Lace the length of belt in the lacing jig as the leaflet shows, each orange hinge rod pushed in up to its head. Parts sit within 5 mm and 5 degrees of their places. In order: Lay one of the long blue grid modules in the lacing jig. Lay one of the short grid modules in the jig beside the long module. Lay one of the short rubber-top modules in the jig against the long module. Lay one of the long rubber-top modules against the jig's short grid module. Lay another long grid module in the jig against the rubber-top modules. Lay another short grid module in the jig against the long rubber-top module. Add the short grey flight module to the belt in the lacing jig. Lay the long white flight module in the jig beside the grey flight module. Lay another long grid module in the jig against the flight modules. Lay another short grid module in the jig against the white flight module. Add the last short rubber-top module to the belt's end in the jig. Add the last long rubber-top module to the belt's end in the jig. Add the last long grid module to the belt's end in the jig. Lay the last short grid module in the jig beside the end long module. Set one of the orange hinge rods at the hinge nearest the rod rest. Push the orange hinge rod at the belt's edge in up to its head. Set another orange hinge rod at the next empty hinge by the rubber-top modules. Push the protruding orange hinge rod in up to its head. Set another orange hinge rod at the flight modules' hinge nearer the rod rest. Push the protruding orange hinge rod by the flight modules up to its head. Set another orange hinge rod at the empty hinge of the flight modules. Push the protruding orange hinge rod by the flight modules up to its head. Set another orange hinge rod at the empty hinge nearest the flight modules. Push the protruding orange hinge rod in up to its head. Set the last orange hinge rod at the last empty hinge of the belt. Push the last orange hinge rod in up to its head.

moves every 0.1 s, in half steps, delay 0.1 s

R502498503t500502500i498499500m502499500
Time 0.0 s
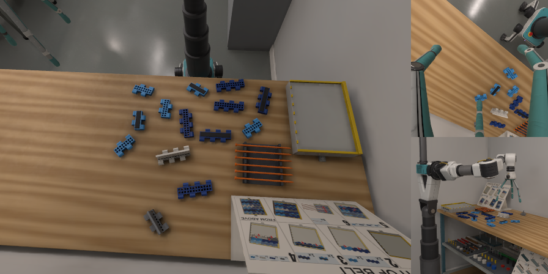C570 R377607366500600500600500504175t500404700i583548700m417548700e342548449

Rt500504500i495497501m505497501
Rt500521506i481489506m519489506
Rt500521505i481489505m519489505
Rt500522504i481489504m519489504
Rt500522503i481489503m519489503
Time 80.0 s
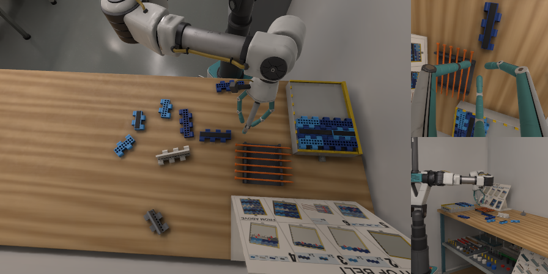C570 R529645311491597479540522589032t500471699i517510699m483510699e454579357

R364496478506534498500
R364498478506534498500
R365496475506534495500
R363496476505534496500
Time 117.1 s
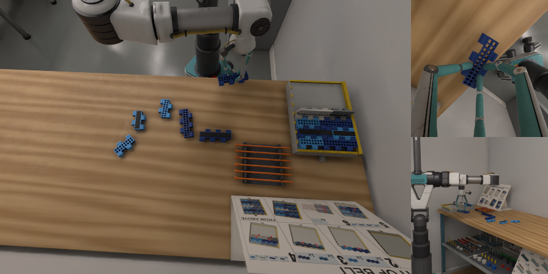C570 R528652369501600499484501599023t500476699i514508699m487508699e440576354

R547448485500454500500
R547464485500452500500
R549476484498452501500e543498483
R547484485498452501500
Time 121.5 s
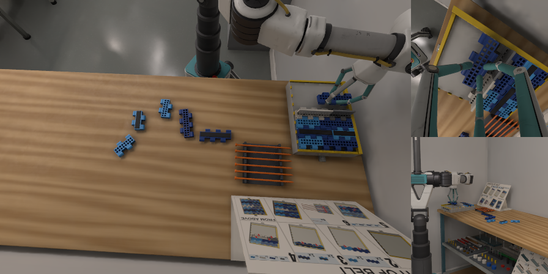C570 R613650338500600501493501400023t500476699i514508699m487508699e525579355

hold
R500498503500498500500
R499504506496498501500t500509497i486494495m513494495
R500512510483498501500t500507498i488495496m511495496
R502518512471500502500t500506499i490496497m510496497
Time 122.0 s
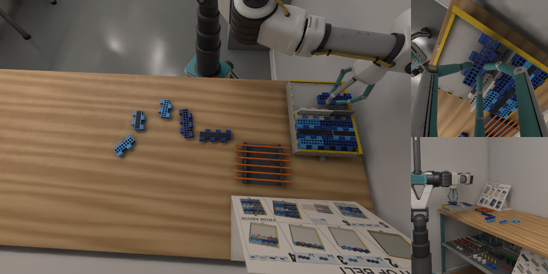C570 R613650337500600500494500400024t500476699i514508699m487508699e525580355

R503520513461500503500t500504499i491496497m509496497
R505516509464500503500i492496497
R505510503471500502500t500504499m508496497
R503504495483500501500t500504499i492497497m508497498
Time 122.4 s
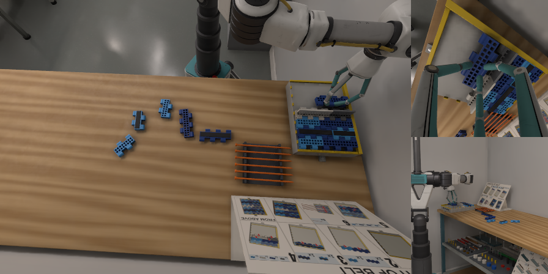C570 R614654338499598481494481402025t500476699i514509699m487508699e525579355

R500500487
R497498487i493497498m507497498
Rt500503500
hold
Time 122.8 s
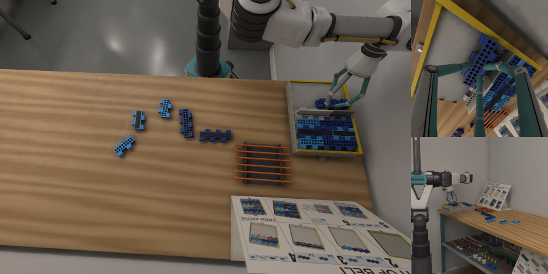C570 R614654335498597474495474404025t500476699i514509699m486509700e526578356

hold
R498498504
hold
Rt500498500i502501500m498501500
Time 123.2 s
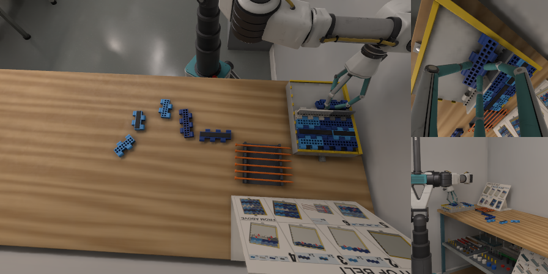C570 R614654335498597474495474404025t500475700i514509699m486509700e526578355

hold
hold
Rt500498500i501501500m499501500
Rt500497500i501500500
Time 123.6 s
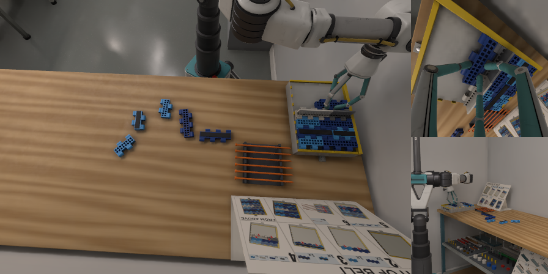C570 R614655335498597474495474404029t500474700i516510699m484510700e526578355

Rt500498500m499500500
hold
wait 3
R500472503
R494448502500502500500
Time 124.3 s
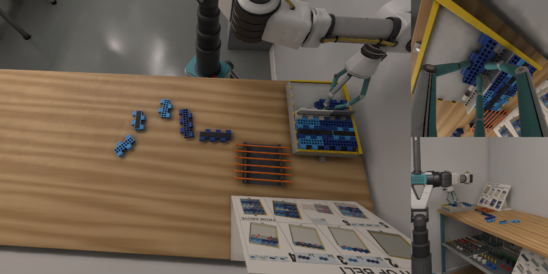C570 R614655335498597474495474404032t500471700i516510699m483510700e526578355

R466432502500510500500
R428438503503520500500
R393460504506530501500
R374478503507538499500
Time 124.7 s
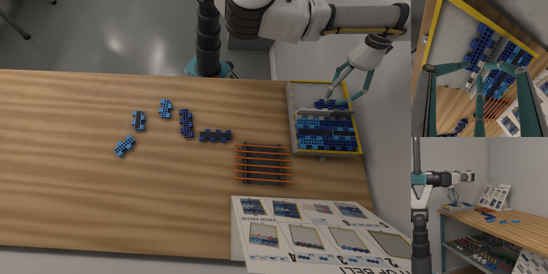C570 R607645335497597475488475404032t500471700i516510699m483510700e521575353

R364492503507540499500
R362496503507542499500
R362498503507542499500e380500475
R362498503507542499500
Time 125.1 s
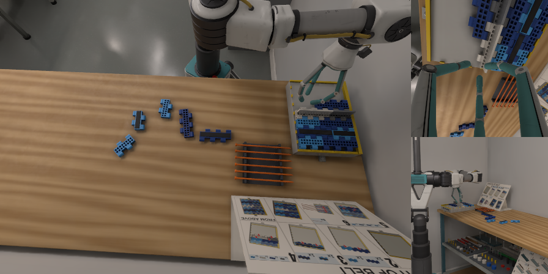C570 R583644335492598480465479409032t500471700i516510699m483510700e502575347

R362496503506540498500
R362496503506540498500
R360496504507540497500
R360498504507542497500
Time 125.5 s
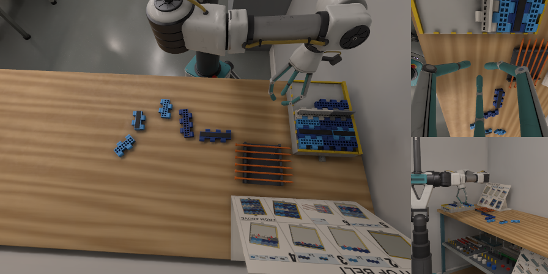C570 R562643336491598485446482418032t500471700i516510699m483510700e480574344

R362498503507542497500
R362498503506540498500
R363496505505540496500
R360496504505540496500
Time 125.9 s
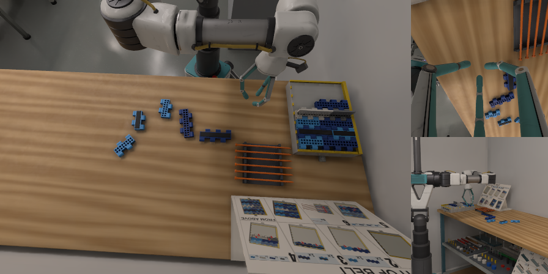C570 R538644336490599491427487433032t500471700i516510699m483510700e457575348

R360496504503542495500
R360496504503542495500
R360498504503542495500e370492578
R360498504503540495500
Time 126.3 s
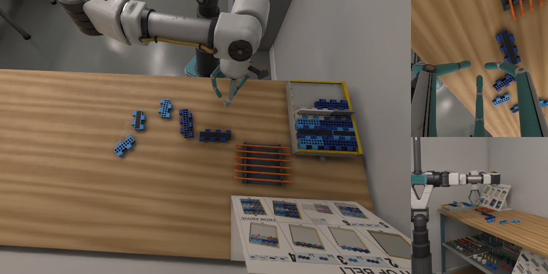C570 R511644337492600496411491455032t500471700i516510699m483510700e433573357

R360498504503540495500
R360496504503540495500
R360496504503540495500e401494607
R360498504501540494500e408502612
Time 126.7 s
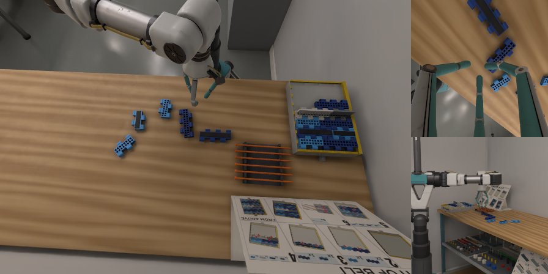C570 R487644338495600499403495478032t500471700i516510699m483510700e412572374

R361500506501540494500
R366506505501540494500
R384530506501534494500
R408554504499526496500e463510576
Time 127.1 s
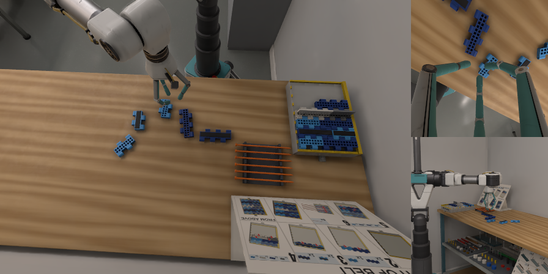C570 R464644339499600501400499502032t500471700i516510699m483510700e397571393

R443568502499516498500e479514545
R471566502e494514515
R493544501e498510501
hold
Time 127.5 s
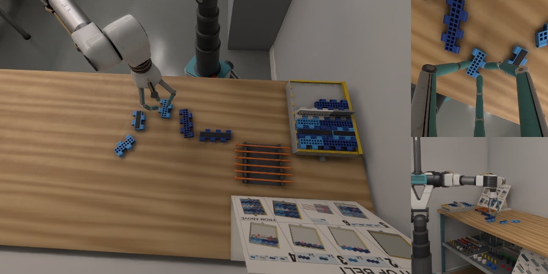C570 R454655339501600500401501511032t500471700i516510699m483510700e392573403

hold
R501498502
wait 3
R503498500500502500500
hold
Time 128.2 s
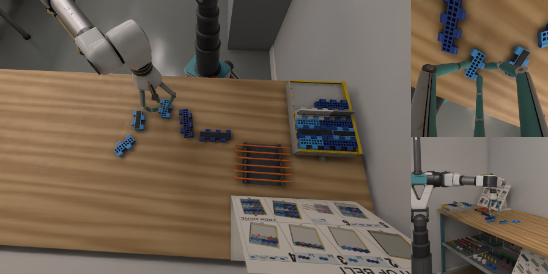C570 R454657339501600500401501511032t500471700i516510699m483510700e392573403

hold
hold
R503518500
R503538500
R503548500
